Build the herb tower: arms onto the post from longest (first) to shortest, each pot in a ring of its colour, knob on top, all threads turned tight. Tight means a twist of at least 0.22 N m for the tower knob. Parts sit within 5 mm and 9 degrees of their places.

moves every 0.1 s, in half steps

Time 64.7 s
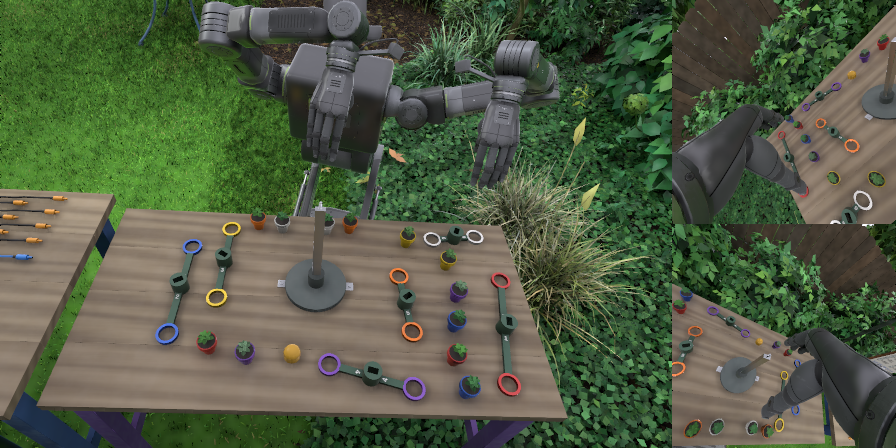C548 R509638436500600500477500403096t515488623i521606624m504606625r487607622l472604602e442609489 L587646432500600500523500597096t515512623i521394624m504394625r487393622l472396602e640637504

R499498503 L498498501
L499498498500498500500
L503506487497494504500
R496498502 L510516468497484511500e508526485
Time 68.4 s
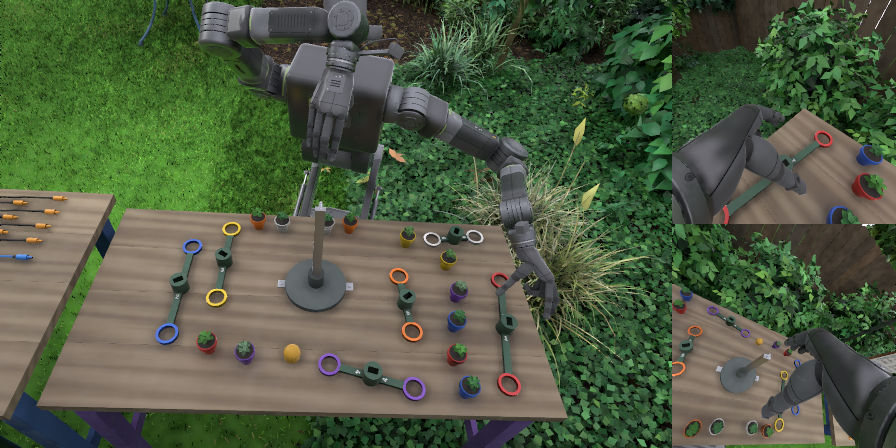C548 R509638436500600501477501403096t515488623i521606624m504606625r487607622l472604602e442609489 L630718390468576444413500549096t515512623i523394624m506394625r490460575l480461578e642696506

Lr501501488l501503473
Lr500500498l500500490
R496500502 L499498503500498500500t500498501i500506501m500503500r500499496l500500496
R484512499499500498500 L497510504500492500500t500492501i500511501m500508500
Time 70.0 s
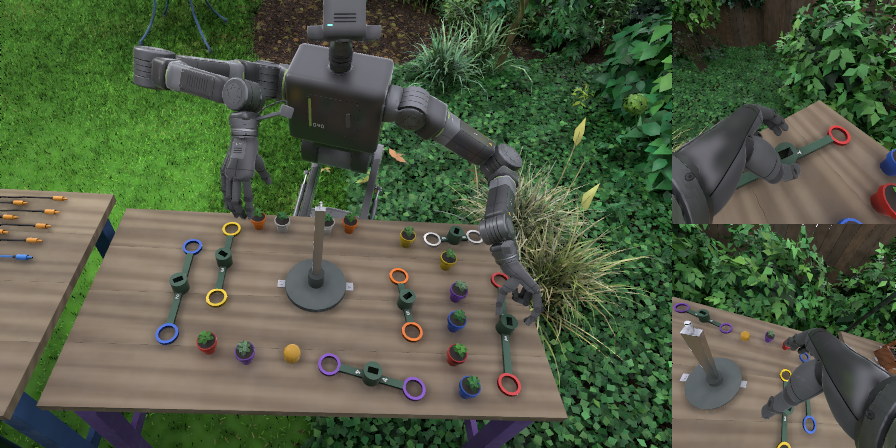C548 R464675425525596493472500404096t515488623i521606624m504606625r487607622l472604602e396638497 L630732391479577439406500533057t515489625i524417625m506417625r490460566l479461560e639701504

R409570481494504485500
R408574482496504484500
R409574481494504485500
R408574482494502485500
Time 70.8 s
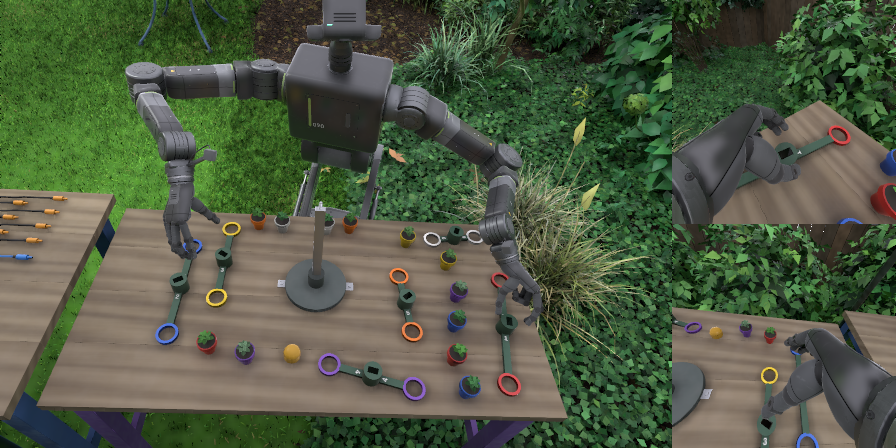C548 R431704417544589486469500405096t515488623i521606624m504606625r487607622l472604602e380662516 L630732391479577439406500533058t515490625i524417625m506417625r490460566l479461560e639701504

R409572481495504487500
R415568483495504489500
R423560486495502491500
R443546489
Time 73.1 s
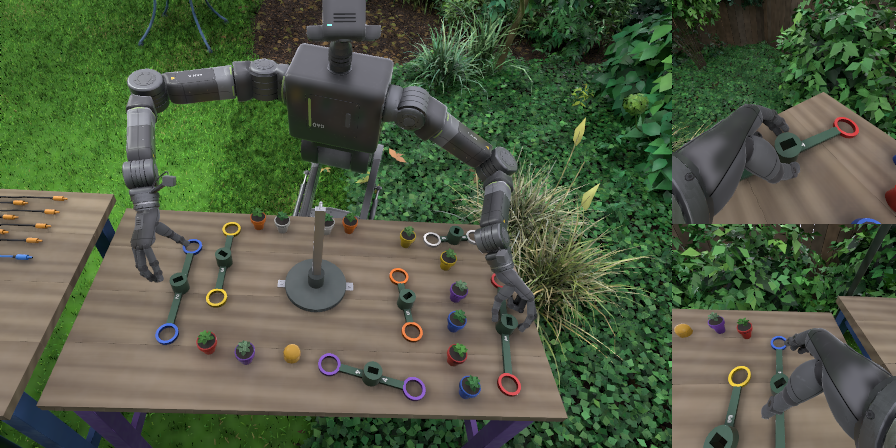C548 R411720412550585482467500406096t515488623i521606624m504606625r487607622l472604602e378669520 L630741391479577439406500533053t515487625i524419625m507419625r490460567l478461559e637706505

hold
hold
Lt500495500i500505500m500504501
L499498503
Lt500495500i500505500m500505500
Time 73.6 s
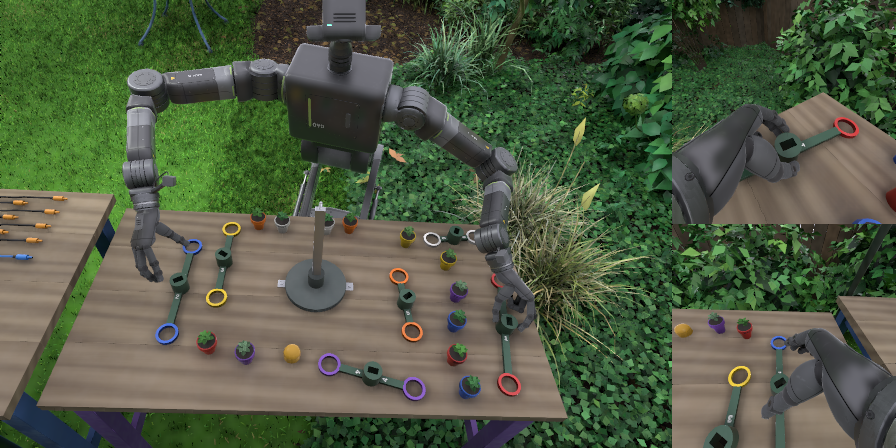C548 R411720412550585483467500406096t515488623i521606624m504606625r487607622l472604602e378669520 L630741391479577439406500533046t515484625i524423626m506422626r490460567l478461559e637706505

Lt500495500i500505500m500506500
Li500505500m500506500
Lt499500500i500506500m500505500
Lt500495499i500502499m500502499r500500499
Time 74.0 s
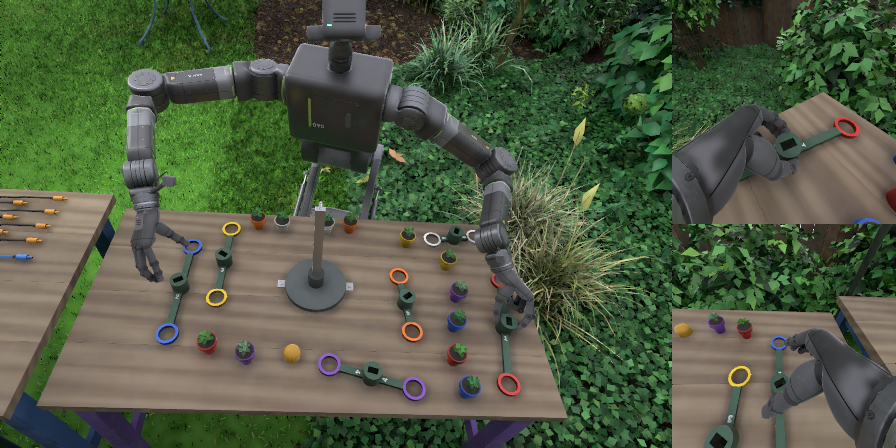C548 R411720412550585483467500406096t515488623i521606624m504606625r487607622l472604602e378669520 L630742391479577439406500533040t515482625i524428626m506427626r490460567l478461559e637706505

Lt501484497i499505499m500505498r500500497l501500498
Lt502475494i499508498m500508497
L500494500t502476494i499510498m500510497r500500497l501500497
L500476500t502476494i499513497m499512496r500500497
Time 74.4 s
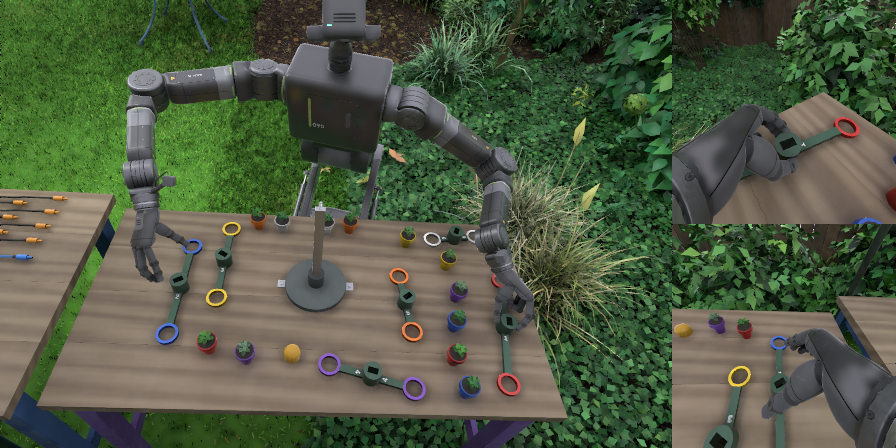C548 R411720412550585483467500406096t515488623i521606624m504606625r487607622l472604602e378669520 L630742391479577439406500533037t515479624i524427625m507427625r490460564l479461557e637706505

L501452502t502477494r500500497l500500498
L499420503r500500497l500500498
L494402505r500500497l500499498e520452492
L475392508500504500500e519450488
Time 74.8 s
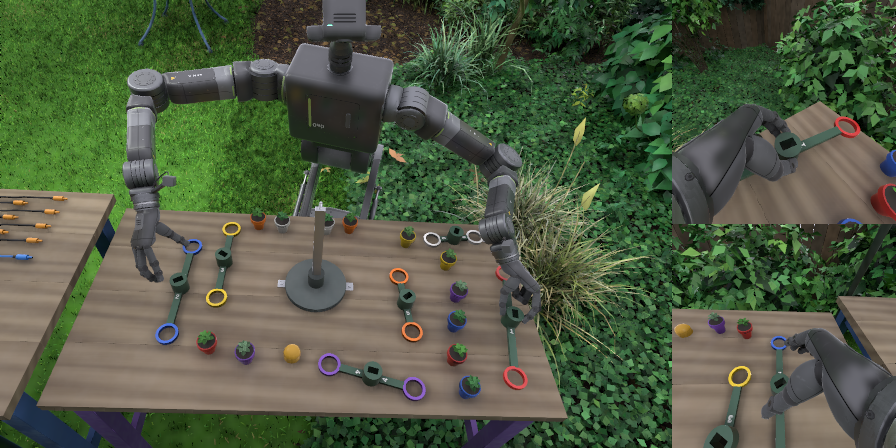C548 R411720412550585483467500406096t515488623i521606624m504606625r487607622l472604602e378669520 L630729391479577439405500533036t515479624i524428625m506428625r490460560l479460554e639700504

L453396513500508500500r500499497l500499498e515454486
L432402517500516500500
L421408521500524500500
L414414522500530500500r499499499l500499499
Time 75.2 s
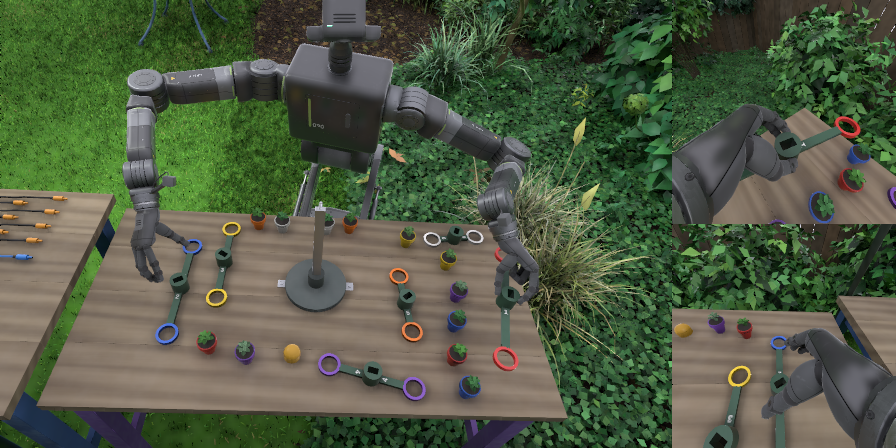C548 R411720412550585483467500406096t515488623i521606624m504606625r487607622l472604602e378670520 L618711393474577441409500541036t515479624i524428625m506428625r490459557l479459552e642693501

L413418523500532500500
L411422523500534500500
L408424523500534500500r500499499e509446482
L408426523500536500500e509434482
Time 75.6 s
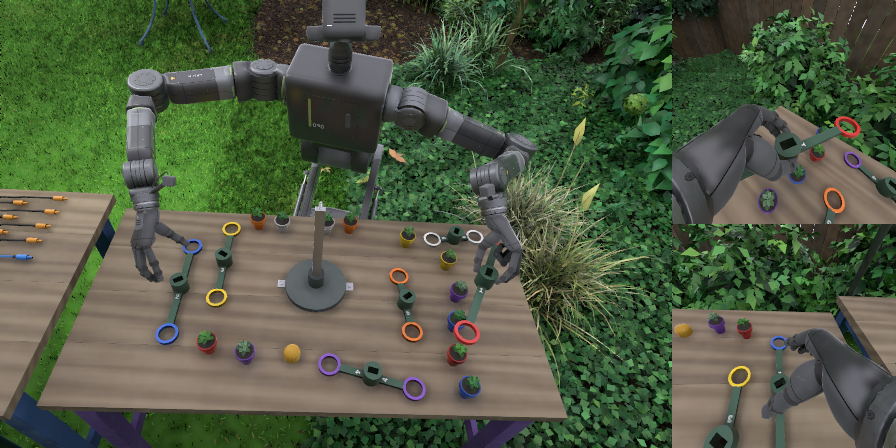C548 R411720412550585483467500406096t515488623i521606624m504606625r487607622l472604602e378670520 L601696398462577449420501560036t515479624i524428625m506428625r490458556l478458551e643685498

L405426522500536500500
L405428522501538502500
L405428522501538502500
L405430524498540501500
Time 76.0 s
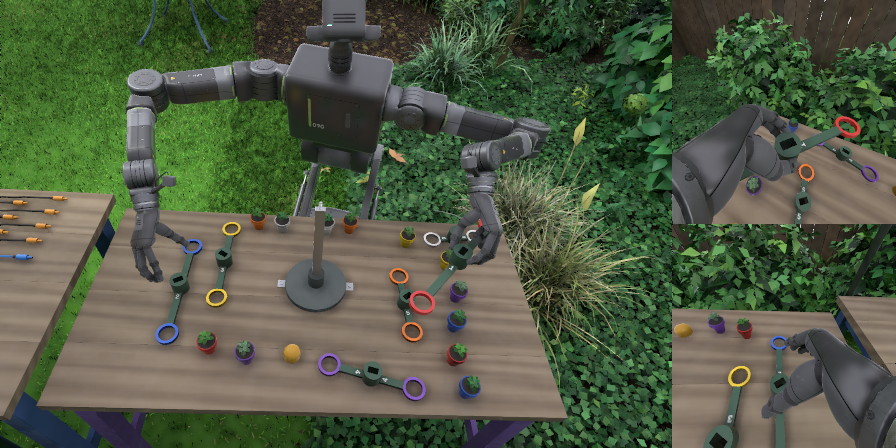C548 R411720412550585483467500406096t515488623i521606624m504606625r487607622l472604602e378670520 L582683401451577460436500577036t515479624i524428625m506428625r490458556l478458551e644668495

L402432524498540501500
L402434524500540500500
L401434522501540502500
L398436521501538502500e466408482
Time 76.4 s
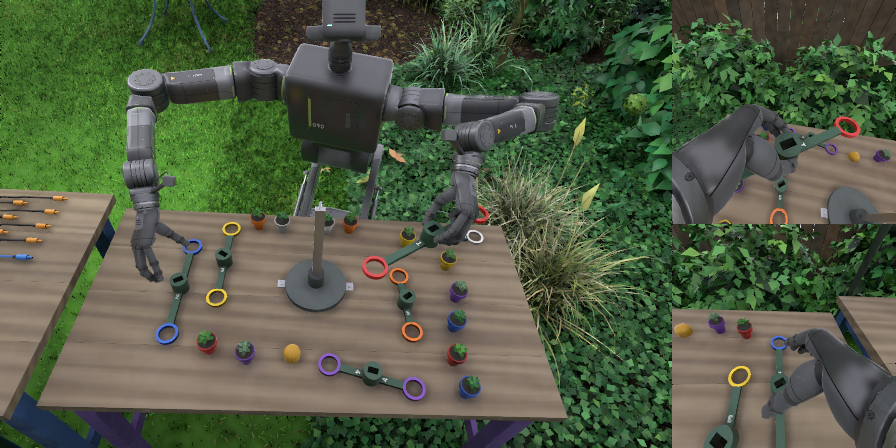C548 R411720412550585482467500406096t515488623i521606624m504606625r487607622l472604602e378670520 L563671406442577474459500591036t515479624i524428625m506428625r490458556l478458551e640646493

L398440521499538503500
R501498502 L396444520498536501500
L392448522498536501500
L390452523500536500500
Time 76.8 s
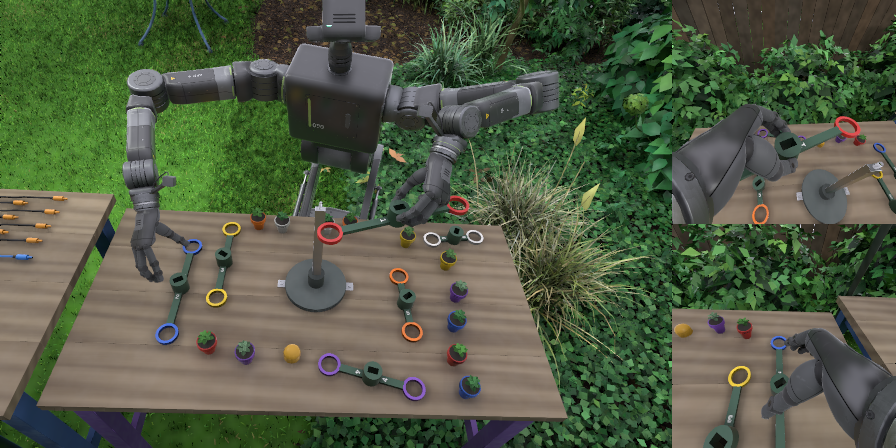C548 R411720412550585483467500406096t515488623i521606624m504606625r487607622l472604602e378670520 L543661410437577488482500598036t515479624i524428625m506428625r490458556l478458551e632630488

L390460523501534502500
L387466520499534503500
L385476521499532503500
L391488520498528501500
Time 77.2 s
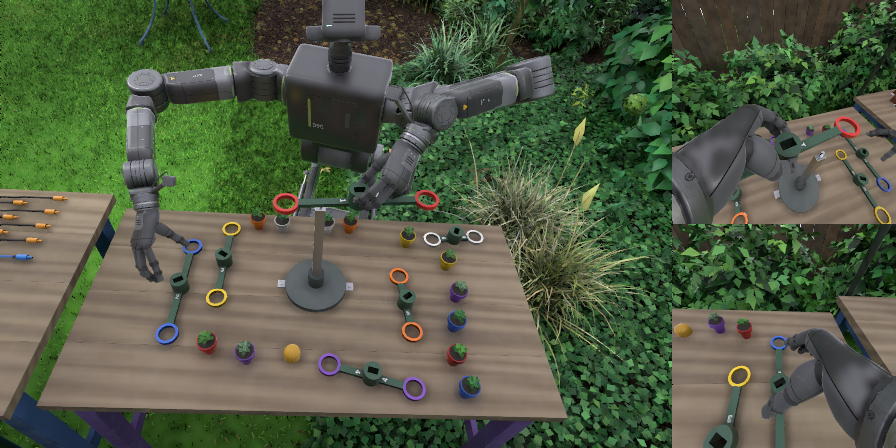C548 R411720412550585482467500406096t515488623i521606624m504606625r487607622l472604602e378670520 L521655415436577503504500600036t515479624i524428625m506428625r490458556l478458551e620620481

L401500517498522501500
L421508513498514501500
L445510511501506502500
L474506507
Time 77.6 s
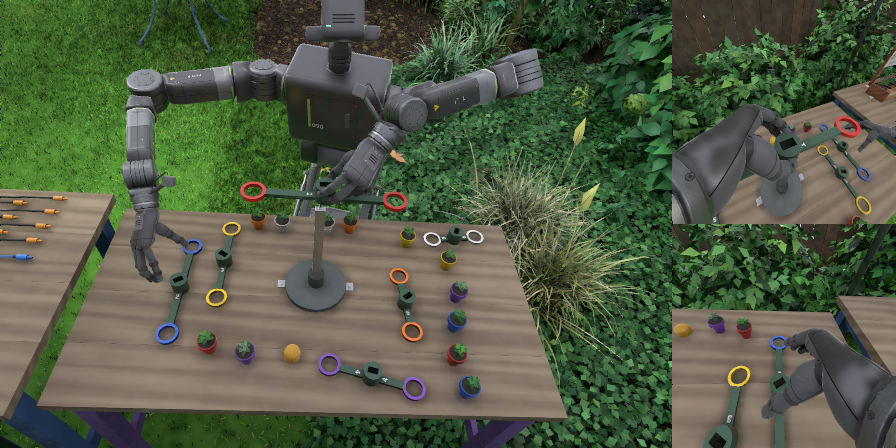C548 R411720412550585483467500406096t515488623i521606624m504606625r487607622l472604602e378670520 L504656417437577509515500599036t515479624i524428625m506428625r490458556l478458551e609614474

L493500504
hold
hold
hold
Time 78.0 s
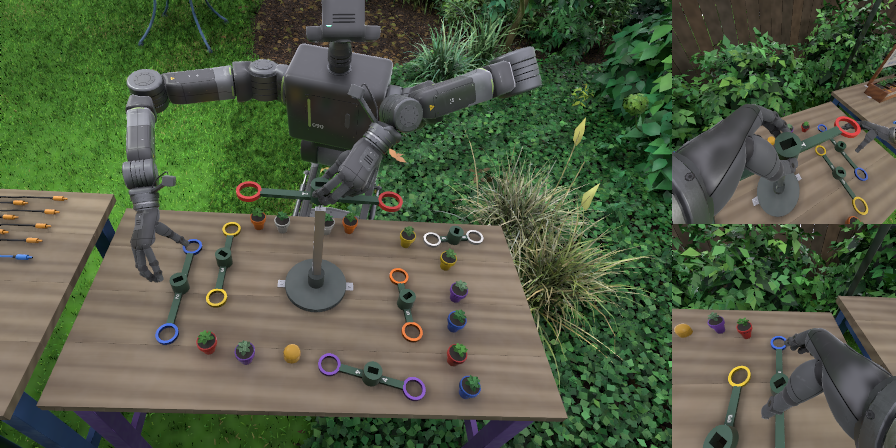C548 R411720412550585482467500406096t515488623i521606624m504606625r487607622l472604602e378670520 L503656418437577510515500599036t515479624i524428625m506428625r490458556l478458551e608613474

hold
L505498502
L507498501
hold
hold
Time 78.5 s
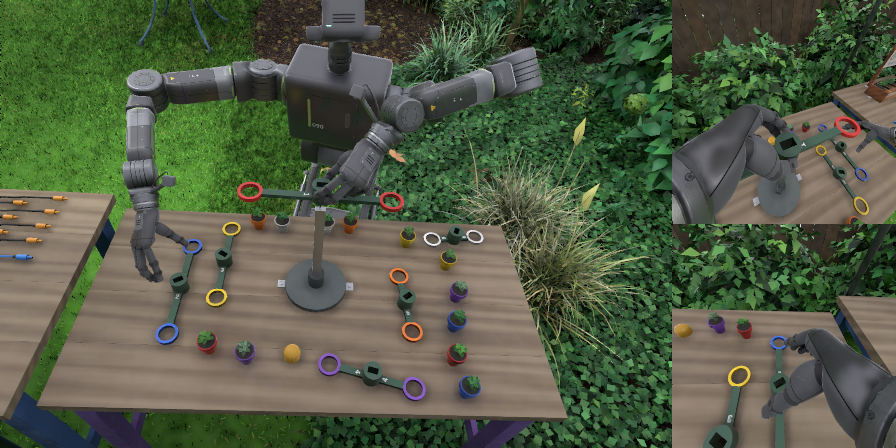C548 R411720412550585482467500406096t515488623i521606624m504606625r487607622l472604602e378670520 L504656418436577509515500599036t515479624i524428625m506428625r490458556l478458551e608614474

hold
L501516502499498498500e501510488
L502534504498498496500e502516481
L502544504498498496500e500516482
L502540504
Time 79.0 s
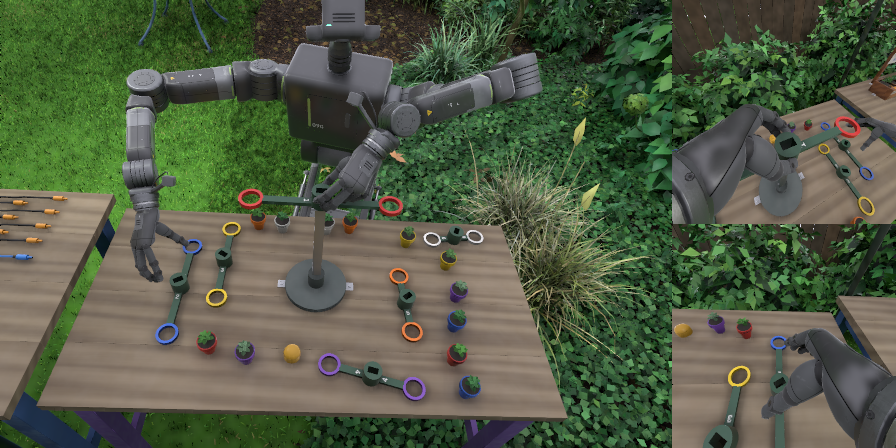C548 R411720412550585482467500406096t515488623i521606624m504606625r487607622l472604602e378669520 L504662418438578508514500599036t515479624i524428625m506428625r490458556l478458551e609616472

L501532502
L501522502
L502512504t503477494i498514497m501511497r500499500
hold
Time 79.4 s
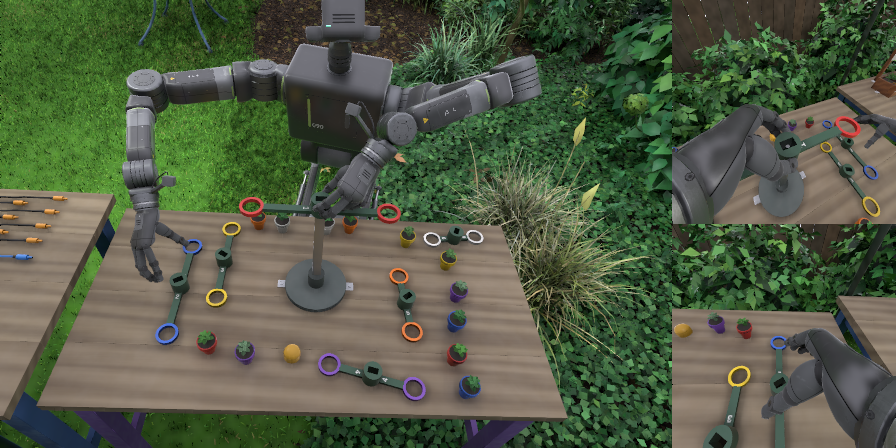C548 R411720412550585482467500406096t515488623i521606624m504606625r487607622l472604602e378670520 L504667417438578508513501599036t515479624i524428625m506428625r490457556l478458551e608616471

hold
L502498504
hold
L502508504
L502524504e506522481
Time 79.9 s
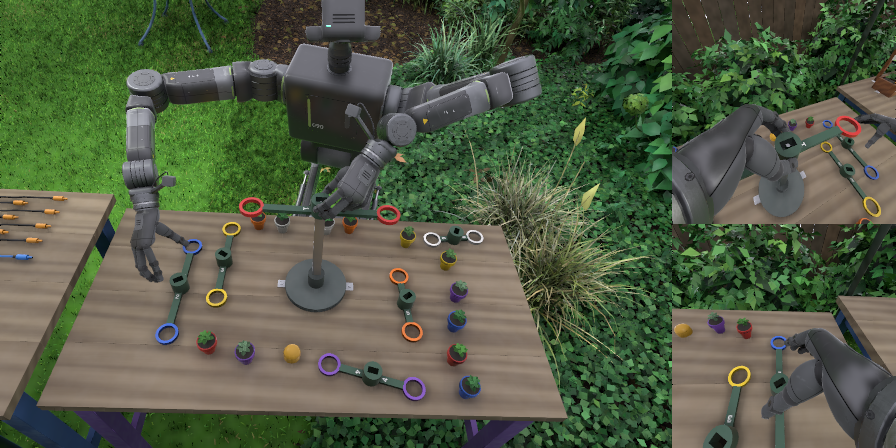C548 R411720412550585482467500406096t515488623i521606624m504606625r487607622l472604602e378670520 L504668418438578508513501599036t515479624i524428625m507427625r490457556l478458551e608616471

L502548504e506532472
L502568504e501534468
L502584504e496534466
L502590504
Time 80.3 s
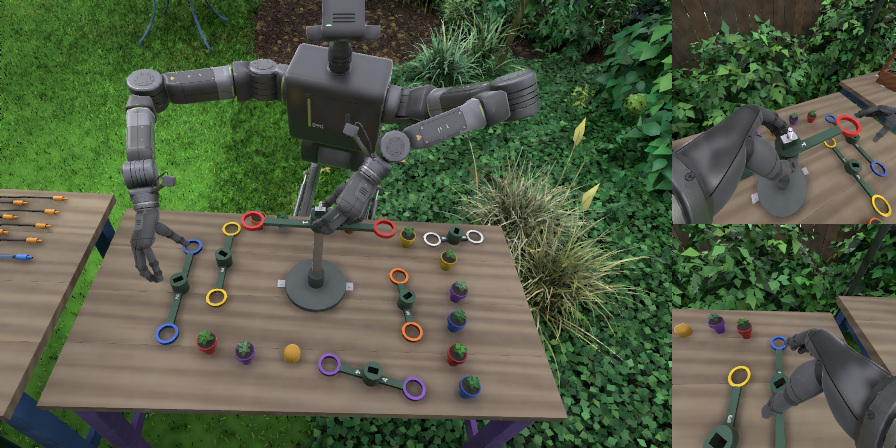C548 R411720412550585482467500406096t515488623i521606624m504606625r487607622l472604602e378669520 L504681418438578508513501599036t516479624i524428625m507427625r490457556l478458551e609622466

L502594504
L502598504
L502598504
L504596503
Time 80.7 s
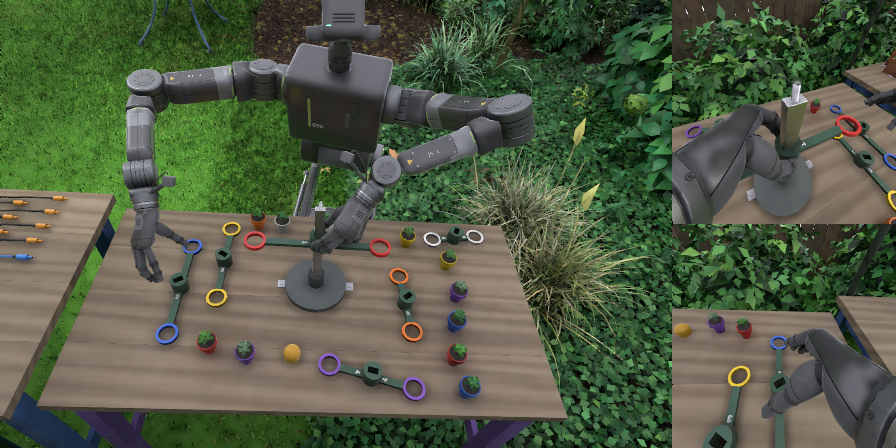C548 R411720412550585483467500406096t515488623i521606624m504606625r487607622l472604602e378669520 L504697417438578508513501599036t516479624i524428625m507427625r490457556l478458551e609633458

L502594504
L502596504
L501594502
L504586503e490560476
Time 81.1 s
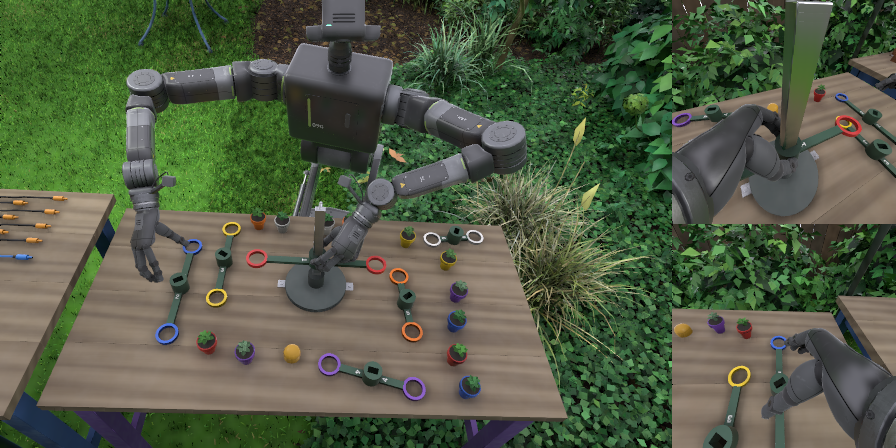C548 R411720412550585483467500406096t515488623i521606624m504606625r487607622l472604602e378669520 L504715417438578508513501599036t516479624i524428625m507427625r490457556l478458551e608647451

L504568503e491542482
L502548504
L502530504
hold
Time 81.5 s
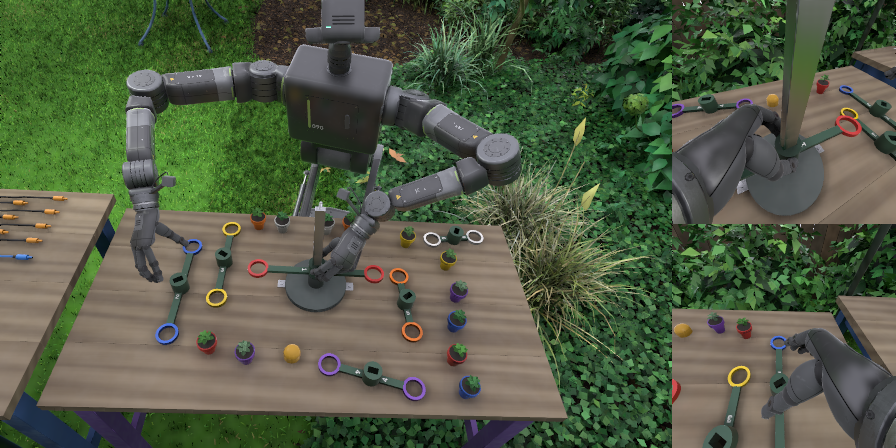C548 R411720412550585482467500406096t515488623i521606624m504606625r487607622l472604602e378670520 L504726418438578508513501599036t516479624i524428625m507427625r490457556l478458551e607654449

L502502504
hold
hold
L501500502t502488498i499507499m500506499
L501502502t500499500i500500501m500501500e492492497
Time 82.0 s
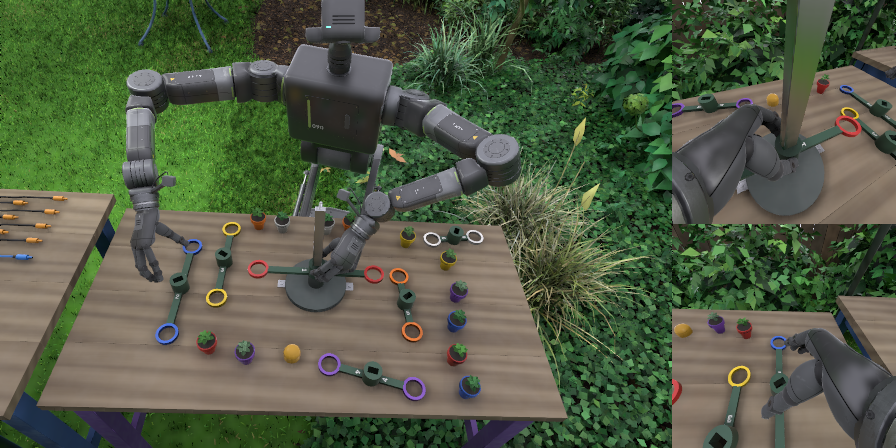C548 R411720412550585482467500406096t515488623i521606624m504606625r487607622l472604602e378670520 L504726418438578508513501599037t516479624i524427626m507427626r490457556l478458551e607655449

Lt500501500i500499500m500499500
Lt500501500i500499500m500498500
Lt500502500i500498500m500498500
Lt500503500i500498500m500498500
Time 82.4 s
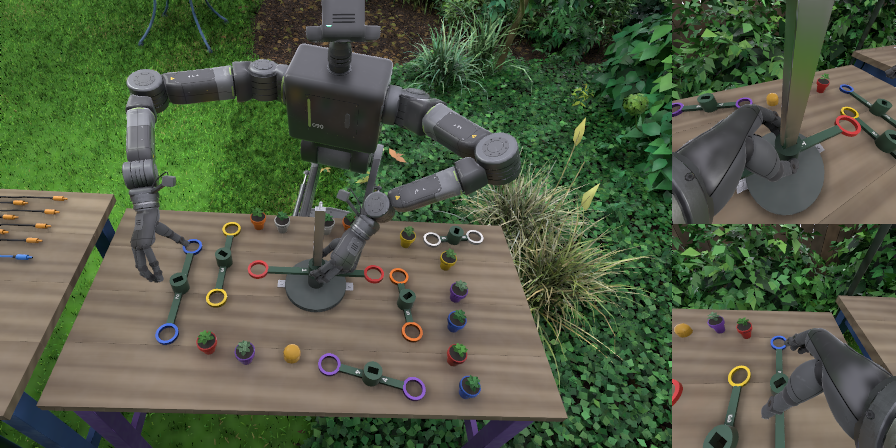C548 R411720412550585483467500406096t515488623i521606624m504606625r487607622l472604602e378670520 L504727418438578508513501599042t516482624i524424626m507424626r490457556l478458551e606654448

Lt499508500i500492499m500492499r500502503l500501501
Lt499508500r500503504l501502505
Lm499495500r500502507l500501504
Ll500501503
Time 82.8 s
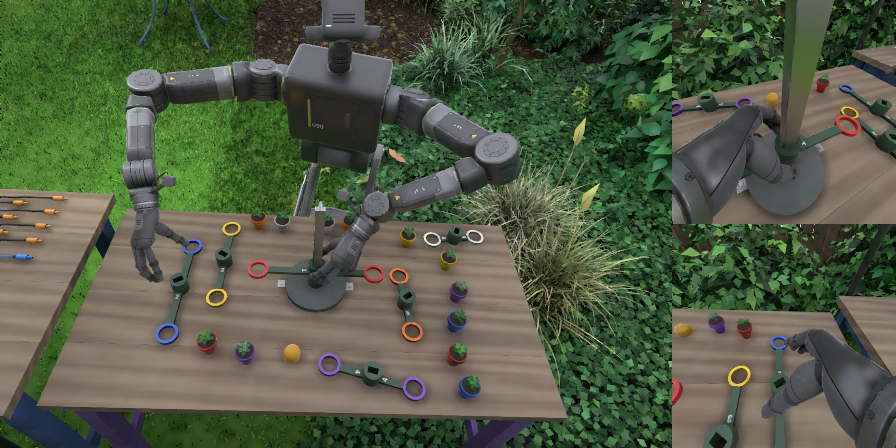C548 R411720412550585482467500406096t515488623i521606624m504606625r487607622l472604602e378670520 L504727418438578508513501599058t515490624i524417625m507417625r490460562l478460555e606654448

Lr500500504l500500502
Ri501500500r500492501l500499501
Ri502500500m501500500r500462496l502480507 Lr500500502l501500502
Rm502500500r502438471l505448498
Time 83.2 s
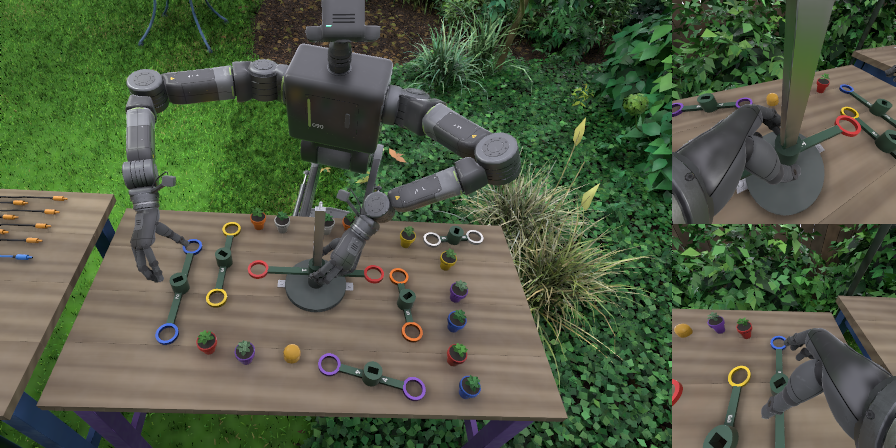C548 R411720412550585482467500406096t515488623i523605624m505606625r487578620l473590608e378670520 L504727418438578508513501599058t515490624i524417625m506417625r490460565l479460558e606654448

Ri502500500m502500500r502449450l507439471 Ll500500502
Rr503477453l505462452
Rl502489465
Rl500501484
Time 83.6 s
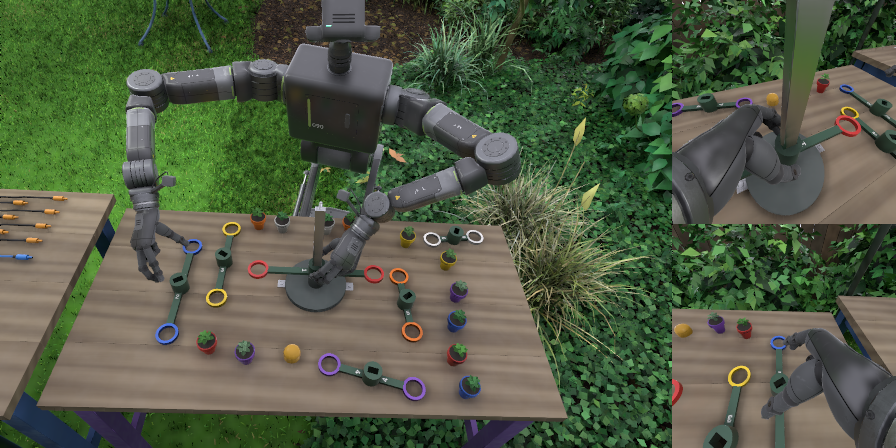C548 R411720412550585482467500406096t515488623i524605624m506606625r490540568l479539563e378670520 L504727418438578508513501599058t515490624i524417625m506417625r490460566l478460559e606654448

Rr500500498
R503506501t500505501i500491501m500494500r500500499l500500497 L511494499
R502520499t500511501i500486501m500489500 L526488493502500499500
R501538497t500511501i500487500m500488500 L544484477501502497500
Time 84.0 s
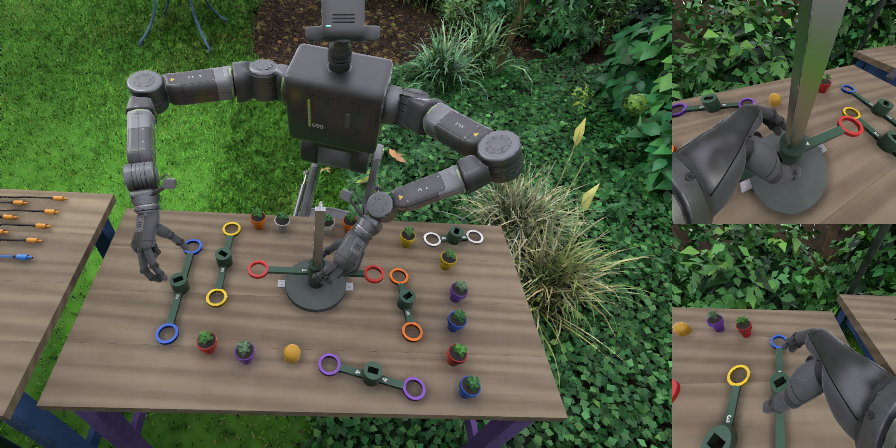C548 R411722412550585482467500406089t515494624i524596626m506600625r490540567l478539560e378670520 L506726417438578508513500599058t515490624i524417625m506417625r490460566l478460559e608653449

R503548496t500512500i500489500m500488500 L559480458500502496500
R503552496t500512500i500495500m500488500 L568480440499502494500
R503544496t500505500i500495500m500495500 L571482428499502494500
R500530500t500505500m500495500 L568486418498502492500
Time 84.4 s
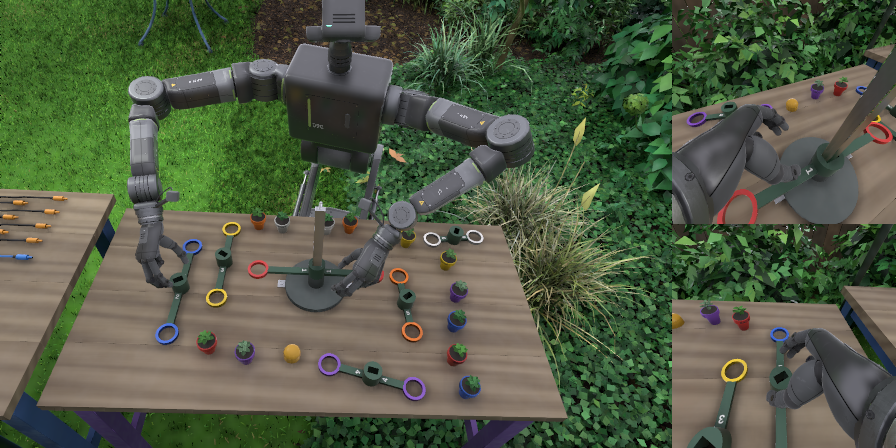C548 R411732411550585483467500406064t515507624i524585625m506586625r490540567l478539560e379674518 L519723405441580509515500599058t515490624i524417625m506417625r490460566l478460559e612645454

Rt500505500i500497500m500498500r500500499 L564486411498502492500
Rt500501500i500499500 L561488408498502492500
Rt500504500i500497500m500497500 L560488406498500492500
Rt499500500i499500500m500499500 L555490411498500492500
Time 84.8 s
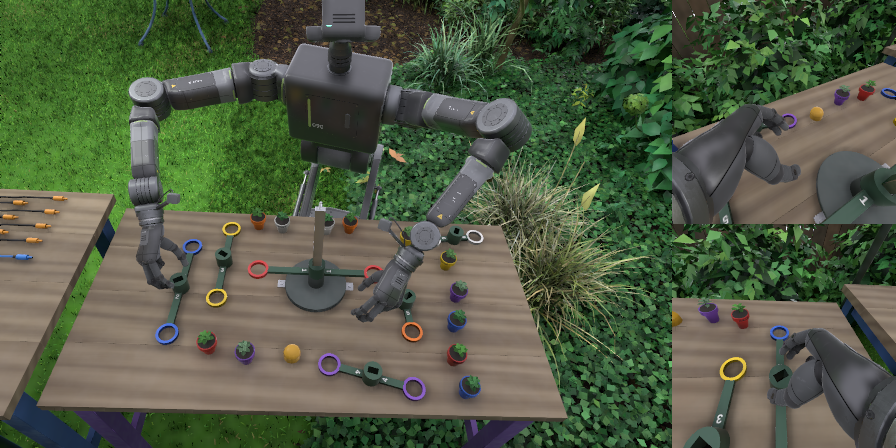C548 R411733411550585482467500406056t515511624i524582625m506583625r490540566l478539560e379674518 L531721387446583509516500599058t515490624i524417625m506417625r490460566l478460559e604634454

Rt499500500i500501500 L547490417499500494500
Rt500499500i500501500 L539494431e453498479
L530496449499500498500e478512484
L520498469499500498500e495516489
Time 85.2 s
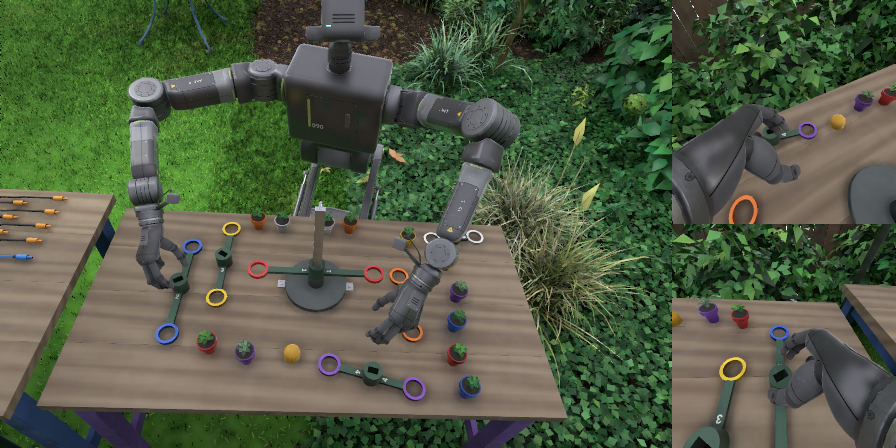C548 R411733411550585482467500406058t515511624i524583625m506583625r490540566l478539560e379674518 L538720375447585509516500599058t515490624i524417625m506417625r490460566l478460559e594632450

Le499510494
L504498498
hold
hold
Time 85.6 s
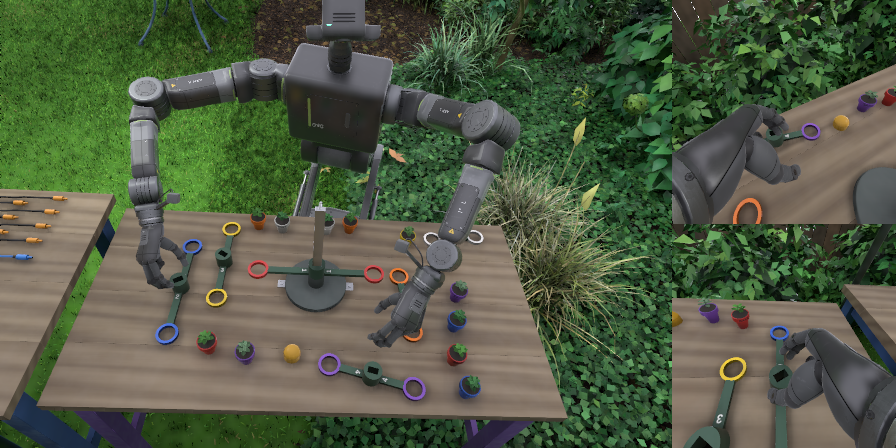C548 R411733411550585482467500406058t515510624i524583625m506583625r490540566l478539560e379674518 L539720373448585509516500599058t515490624i524417625m506417625r490460566l478460559e595633450

hold
hold
L499498503
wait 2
L499498503
hold
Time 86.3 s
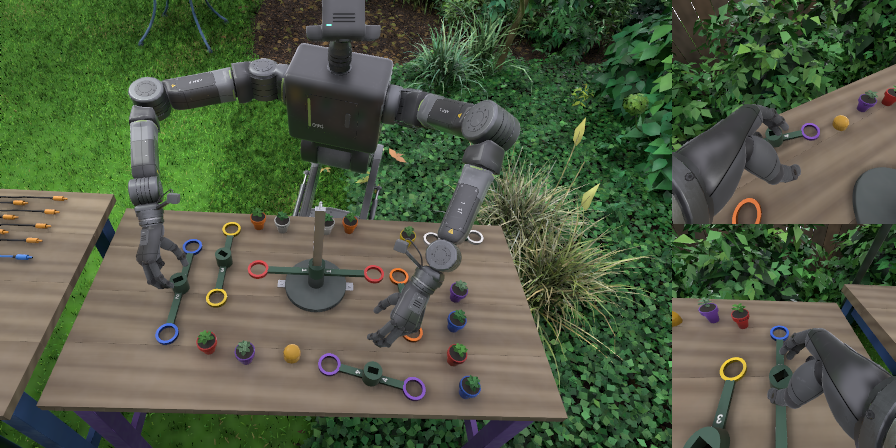C548 R411733411550585482467500406058t515510624i524583625m506583625r490540566l478539560e379674518 L539720373448585509516500599058t515490624i524417625m506417625r490460566l478460559e595633450

hold
R500518500t500502500i500498500m500498500
R500536500t500506500i500497500m500497500
R500546500t500502500i500498500m500498500
